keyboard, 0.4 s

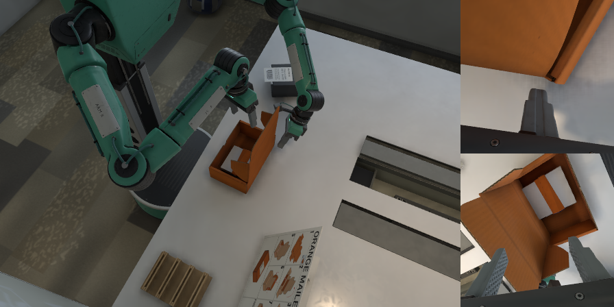R 14 916 669, 15 98 -9, -66 17 73, 76. L 154 1168 721, -42 86 -29, 13 37 92, 0. Base. Camera 1218, -3 86 51, 100 3 0

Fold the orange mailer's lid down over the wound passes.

R> d98 r17 w1 k2 q16 j1 L> d1 w1
